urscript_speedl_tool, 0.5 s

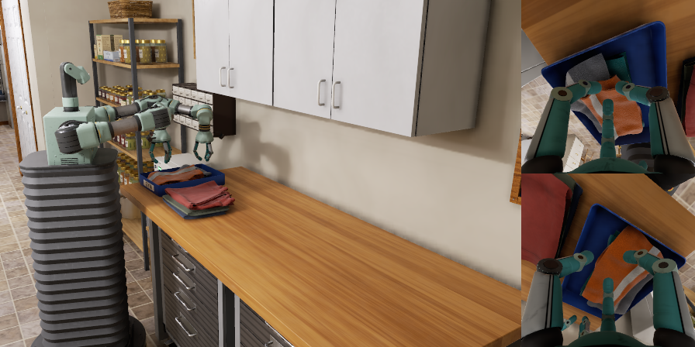R -472 604 2326, 8 99 -11, -54 14 83, 50, tips 0 -33 147, 29 17 146, -29 17 146. L -290 634 2488, -3 100 5, 70 6 -71, 25, tips 0 21 145, 17 -10 145, -17 -10 145. Base. Camera 765, 0 28 96, 100 -1 0

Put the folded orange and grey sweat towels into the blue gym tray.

speedl(in_tool([0.000, 0.000, 0.000, 0.00, 0.00, 0.00]), a=5) # right
rq_move(165) # right
set_thumb([0.000, 0.000, 0.000]) # right
set_index([0.000, 0.000, 0.000]) # right
set_middle([0.000, 0.000, 0.000]) # right
speedl(in_tool([0.022, -0.011, 0.047, 0.31, 0.03, -0.25]), a=5) # left
rq_move(197) # left
set_thumb([0.000, -0.004, 0.000]) # left
set_index([0.000, 0.000, 0.000]) # left
set_middle([0.000, 0.000, 0.000]) # left
set_base([0.000, 0.000, 0.000])
